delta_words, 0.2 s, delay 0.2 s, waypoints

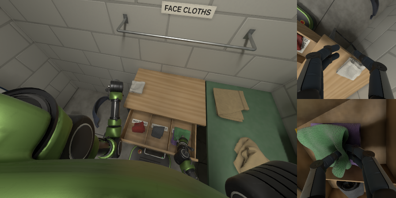R 256 921 126, 11 97 22, -43 24 -87, 5, tips 0 -18 145, 12 4 147, -12 5 147. L -238 730 484, -7 99 15, -40 -17 90, 34, tips 0 26 146, 12 -25 147, -12 -25 147. Base. Head 14 60. Camera 1638, 0 87 50, 100 0 0

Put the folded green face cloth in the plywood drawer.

R left 2 up 2 near 2 tipnear 3 ccw 1 tipleft 1 close 2t500499498i500511499m500511499 L right 0t500500500i500500500m500500500 B501500500
